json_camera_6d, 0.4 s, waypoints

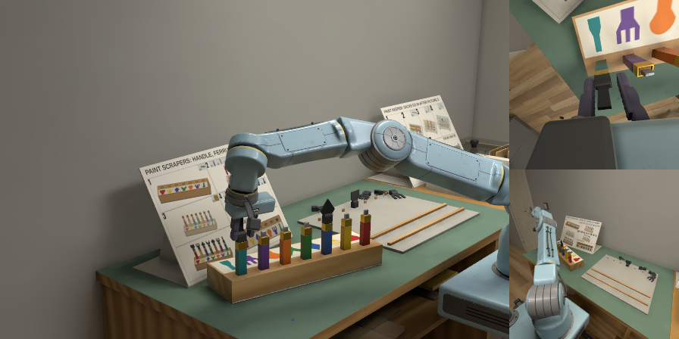R -40 141 1503, -13 88 46, 86 -14 49, 30. Base. Camera 1526, 0 -97 -26
{"arm": {"position": [-0.040, 0.141, 1.503], "rotation": [-0.493, -0.462, 0.737, 0.861, -0.136, 0.491], "gripper": 0.030}, "base": [0.000, 0.000, 0.000]}

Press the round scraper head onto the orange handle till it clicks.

{"arm": {"position": [-0.032, 0.088, 1.486], "rotation": [-0.493, -0.463, 0.736, 0.860, -0.135, 0.491], "gripper": 0.030}, "base": [0.000, 0.000, 0.000]}
